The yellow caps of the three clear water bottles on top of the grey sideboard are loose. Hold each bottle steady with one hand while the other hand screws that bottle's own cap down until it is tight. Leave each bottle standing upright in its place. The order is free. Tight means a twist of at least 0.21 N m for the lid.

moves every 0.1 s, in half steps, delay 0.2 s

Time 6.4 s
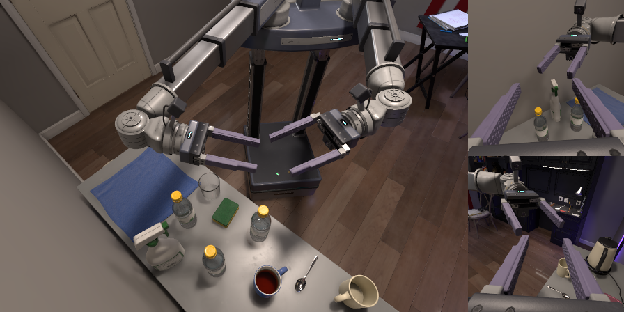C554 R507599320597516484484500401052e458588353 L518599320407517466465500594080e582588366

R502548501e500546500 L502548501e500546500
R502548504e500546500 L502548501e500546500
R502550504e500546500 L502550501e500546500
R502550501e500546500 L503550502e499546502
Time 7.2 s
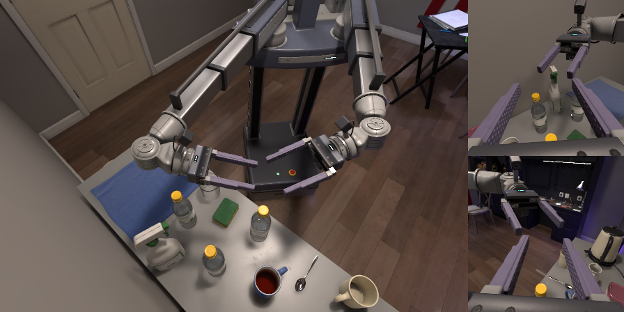C554 R507619320597517484484500401052e458608353 L518619320408517466465500594080e582608366

R502546501e500546500 L503548502e499546502
R502546501e498546499 L503546502e499546502
R502548501e500546500 L502548501e499546502
R502548501e500546500 L502548501e500546500
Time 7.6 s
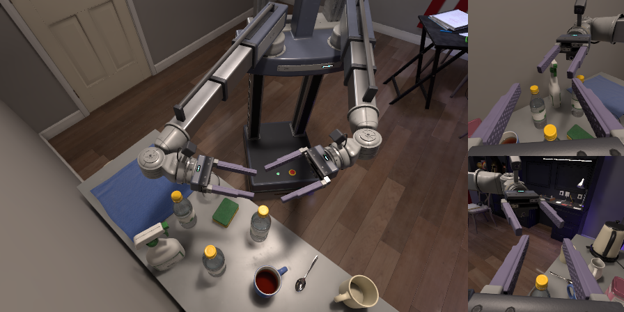C554 R507630320597516484484500401052e458618353 L518630320407517466465500594080e582618366

R502550501e500546500 L502550501e499546502
R503548502e500546500 L502548501e499546502
R503548502e500546500 L502548501e499546502
R502548501e500546500 L502548501e499546502
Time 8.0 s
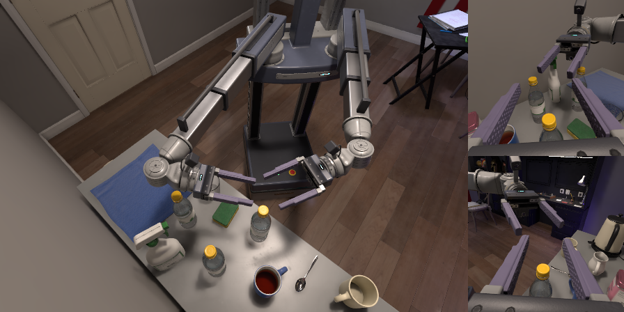C554 R507640320597517484484500401052e458628353 L518640320407517466465500594080e582628366

R502546501e498546499 L502546504e499546502
R500542503e498546499 L502542504e500546503
R500532503e497544500 L502534501e502544501
R502522501e498532499 L503524500e500532500
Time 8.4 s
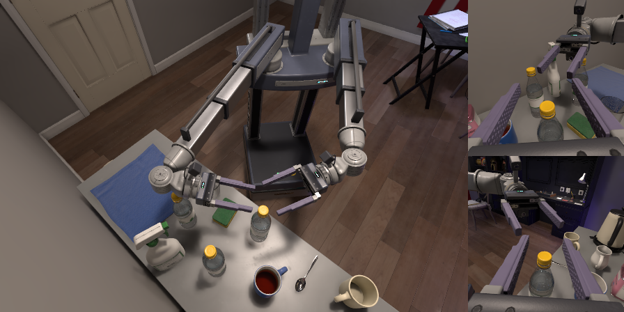C554 R507650320597516484484500401052e458638353 L518650320407516466465500594080e582638366

R502512501e501518498 L502512501e500518500
R503504502e500508500 Le500508500
Re500502500 L502498501
L502498501
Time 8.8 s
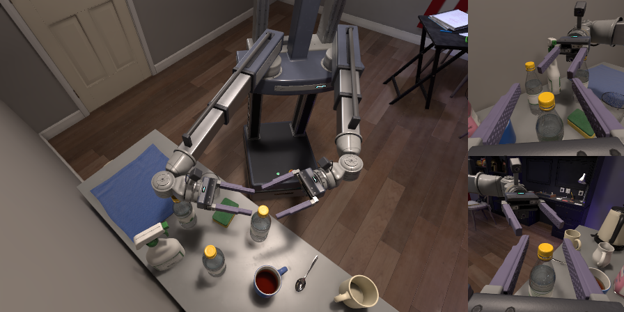C554 R507655320598515484484500401052e458645353 L518655320407515466465500594080e583645366

hold
hold
R503502500 L503518502503500492500
R507506498502500504500 L503538502506500482500
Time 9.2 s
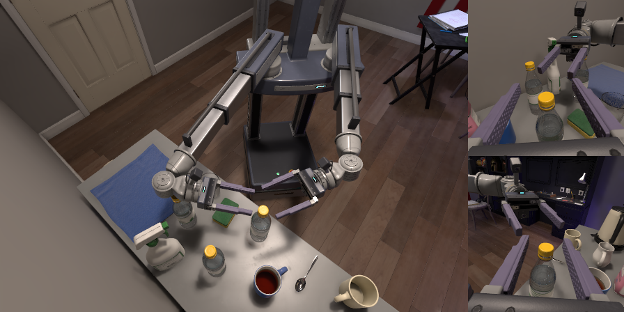C554 R507655320598515484484500401052e458645353 L518655320407515466465500594080e583645366

R512514497501500508500 L498556499508500473500
R517518498501502511500 L492562494511500470500
R518524499501504511500 L480568490512498469500
R522528497502506514494 L471568488512498469500
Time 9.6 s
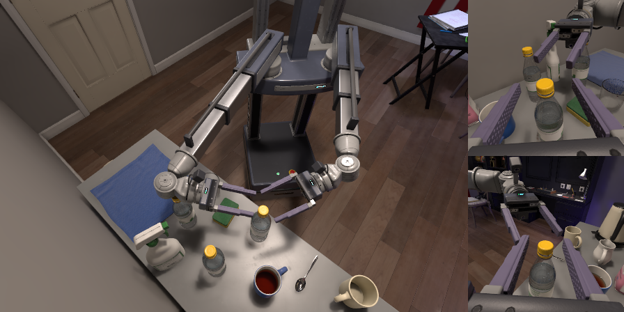C554 R509657320597519484484500401052e459645352 L518664320410529467465500594080e581645365

R534528496503504515500 L477566490512498469500
R543528493503502515500 L491562495512500469500
R539518495503498510500 L502550501510500475500
R528510497501496506500 L505538504506500479500
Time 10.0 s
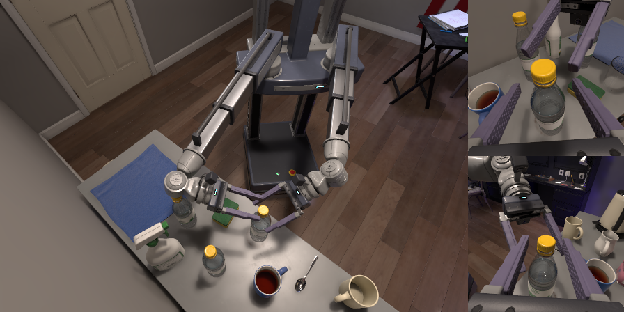C554 R514663319594528482481500402052e465645353 L513678317420551469464500593080e572645361

R517504498500496503500 L505526504505502484500
R513500500499496502500 L503518502504502488500
R509498502
L502502501
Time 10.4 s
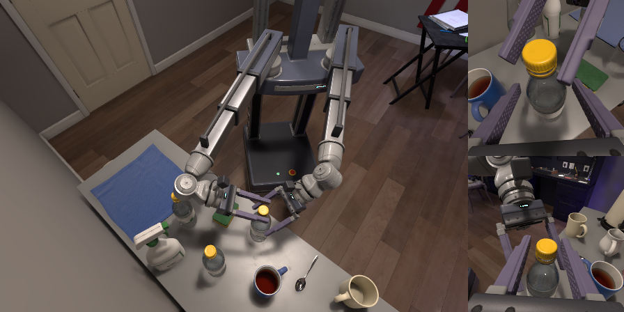C554 R519666318593532484483500401046e471645351 L513685318427562472465500594080e568645359

hold
hold
hold
R502498501500500500482 L502496501500500500472
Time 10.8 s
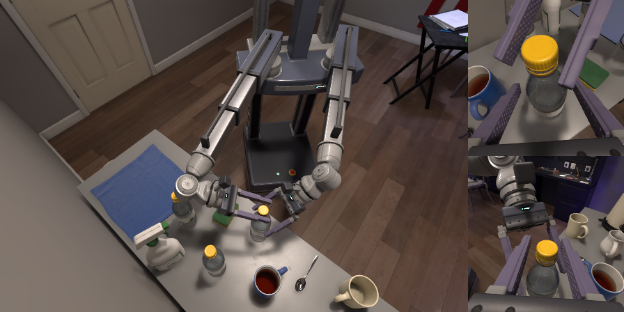C554 R520666318593532485484500401046e472645351 L514686318429565473465500594080e567645358

hold
hold
hold
hold
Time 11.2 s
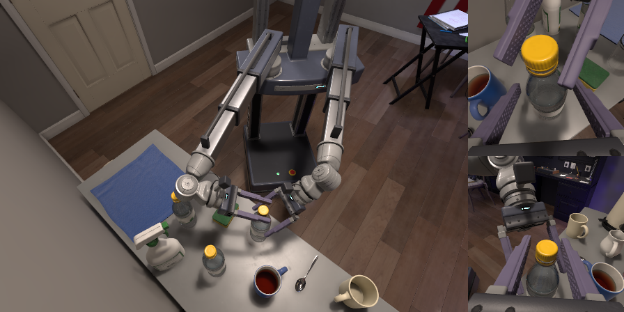C554 R520666318593532485484500401046e472645351 L514686318429565473465500594080e567645358

hold
R502496501500500500494
hold
R502496501500508500500
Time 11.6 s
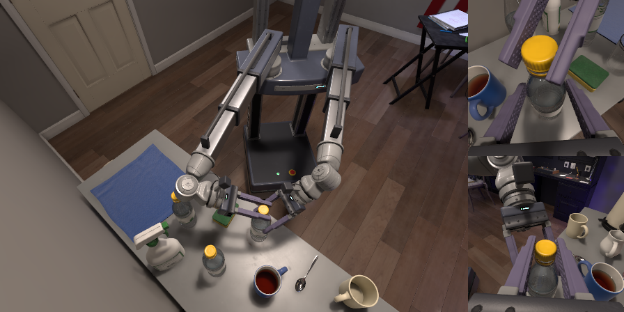C554 R520666318593532485484500401031e472645351 L514686318429565474465500594061e567645358

R500496500500522500500
R498496499500534500500
R500496497500538500500
R500498497500538500500
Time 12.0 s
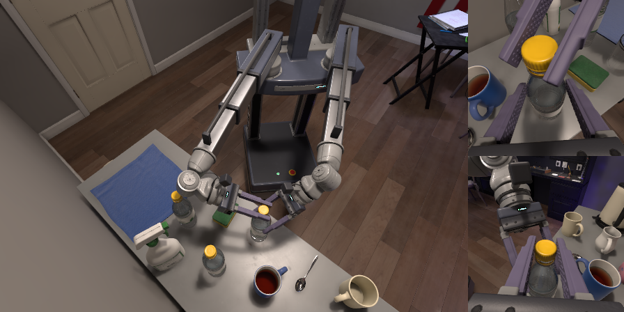C554 R520666317592532478477500403030e472645354 L514686318428565474466500594061e567645358

R498498499501538498500
R498498499501538498500
R498498499501538498500
R500498500500538500500
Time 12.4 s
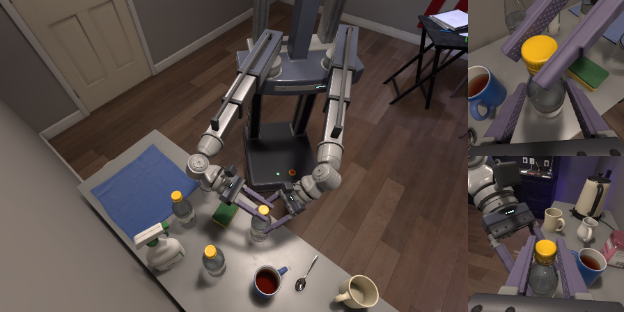C554 R520666316583532455452499412030e478645368 L514686318428565474466500594061e567645358

R499498502500540500500
R497498500501538498500
R497498500501538498500
R497498500501538498500
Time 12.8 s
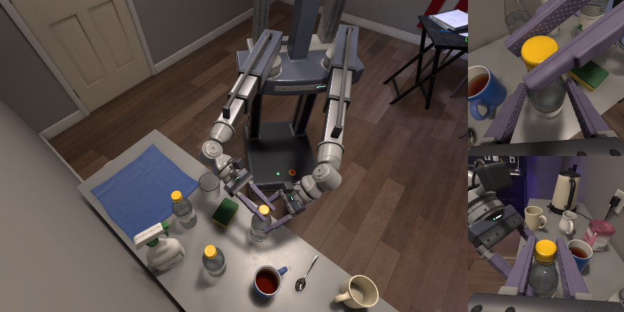C554 R519666315565532431428499431030e486645380 L514686318428565474466500594061e567645358

R498498503501538498500
R498498503501538498500
R498498503501540498500
R498498503500540500500
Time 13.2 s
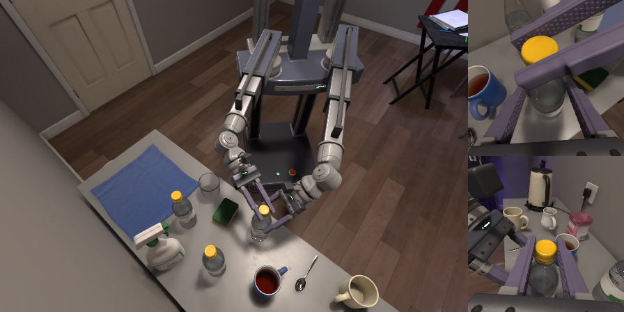C554 R518666314545532417412499453030e497645389 L514686318428565474466500594061e567645358

R496498505500538500500
R496496505500530497500
hold
hold
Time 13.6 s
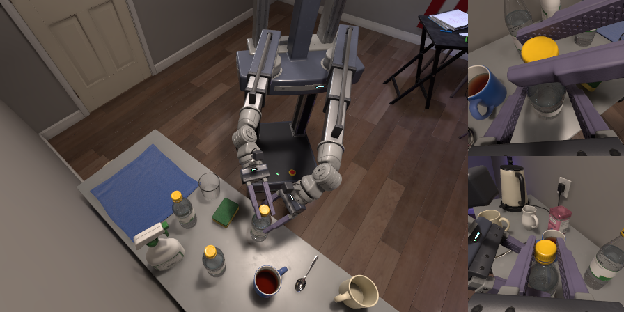C554 R517666314520533408402499478030e509645396 L514686318428565474466500594061e567645358

hold
R503496505498500499515
hold
hold
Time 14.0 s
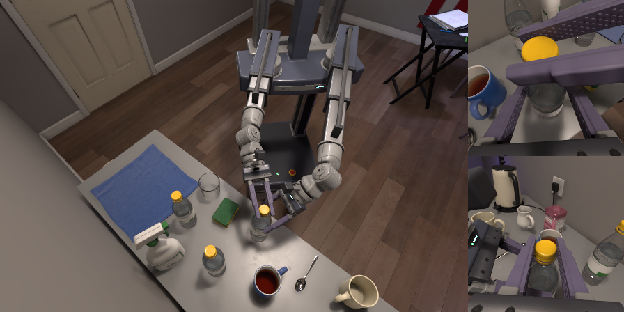C554 R516666314517532407402499482030e511645397 L514686318428565473466500594061e567645358

hold
hold
hold
R502500501500492500500
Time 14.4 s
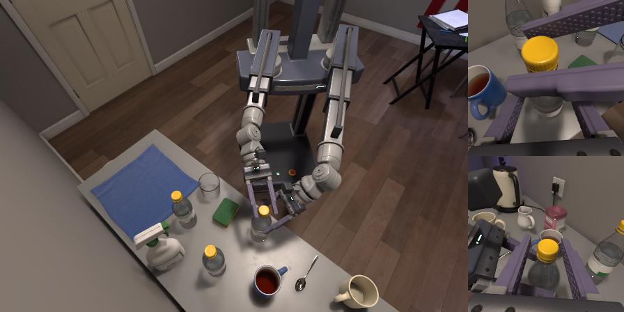C554 R517666314517532407402500482045e512645397 L514686317429565473465500594061e567645358

R504500501500478500500
R504500501500466500500
R504498501500462500500
R506496502500462500500
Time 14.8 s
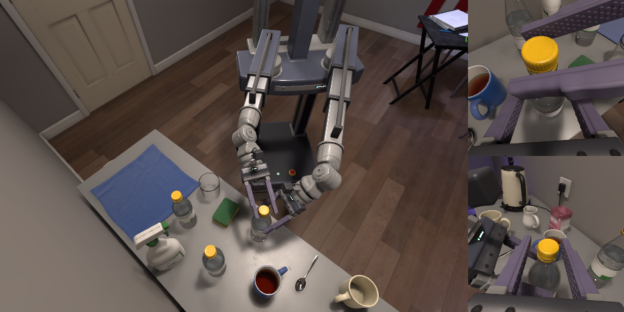C554 R517666314526533409404500472045e509645396 L514686317429565473465500594061e567645358

R508496503500462500500
R506498505500462500500
R506498505500462500500
R506496505500462500500
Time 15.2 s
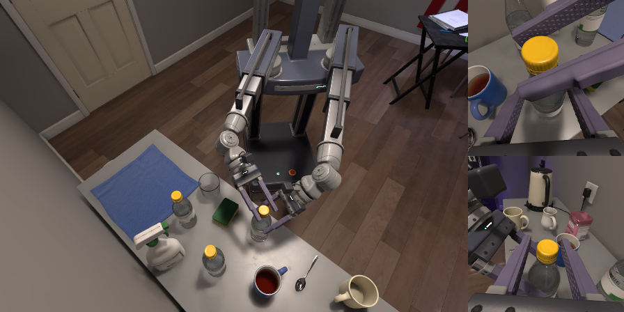C554 R518666315550532420415500447045e497645390 L514686318429565473465500594061e567645358

R505498504500462500500
R503498505500460500500
R505498507500462500500
R505496507500462500500
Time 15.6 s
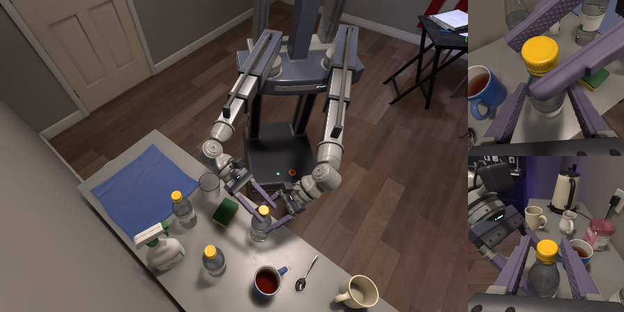C554 R519666315570532436432500426045e486645380 L514686318429565473465500594061e567645358

R505498507500462500500
R503498505500462500500
R503498505500462500500
R502496507500460500500
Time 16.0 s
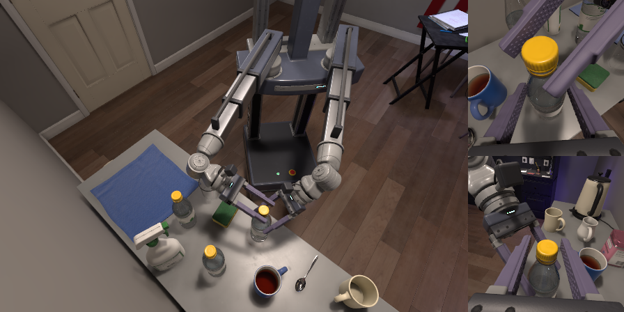C554 R520666317584532457455500411045e478645368 L514686318429565473465500594061e567645358

R502498507501460498500
R503498505500470500500
R503498502500486500500
hold
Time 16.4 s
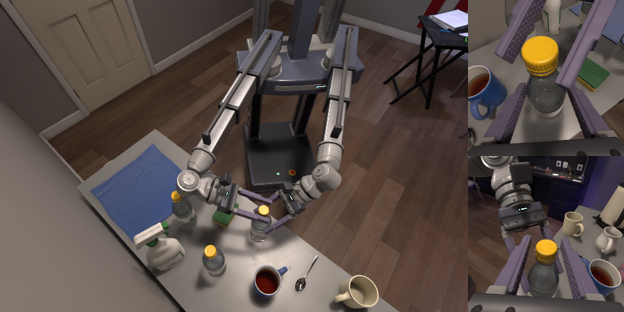C554 R520666317593532482480500402045e472645354 L514686317429565473465500594061e567645358

hold
R502496501500500500482
hold
hold
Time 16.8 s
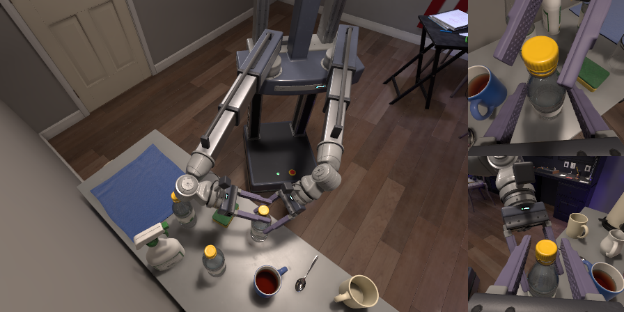C554 R520666318593532485484500401045e472645351 L514686317429565473465500594061e567645358

hold
hold
hold
R500498503500500500494
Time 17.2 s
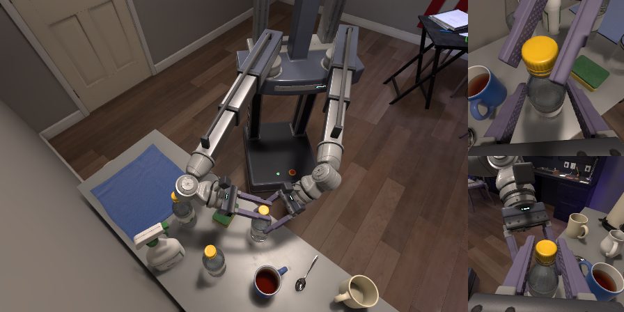C554 R520666318593532485484500401034e472645350 L514686317429565473465500594061e567645358

hold
R502498501500508500500
R501498498500522500500
R501498498500534500500
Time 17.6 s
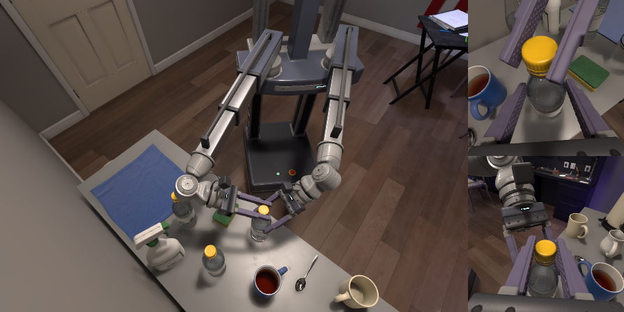C554 R520666318593532484483500401031e472645350 L514686318429565473465500594061e567645358

R500498497500538500500
R500498497500538500500
R500498497500538500500
R501498498500538500500
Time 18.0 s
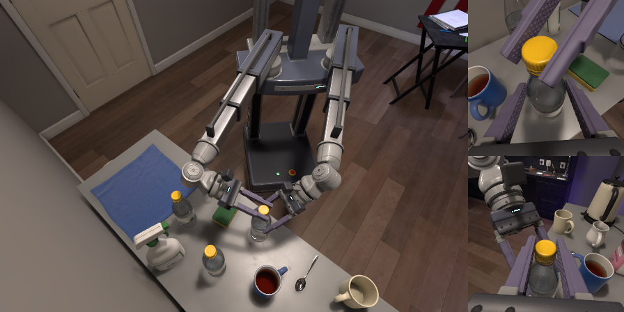C554 R520666317587532463461500408031e475645361 L514686318428565474466500594061e567645358

R501498498500538500500
R498498499500538500500
R498498499500538500500
R498498499501538498500
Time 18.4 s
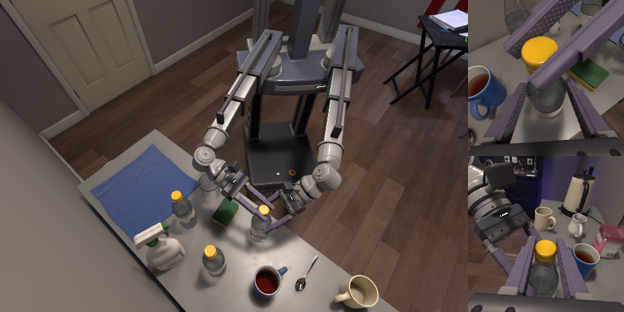C554 R519666315574532441438499422031e482645374 L514686318428565474466500594061e567645358

R497498500501538498500
R497498500500538500500
R497498500500538500500
R499498502501538498500
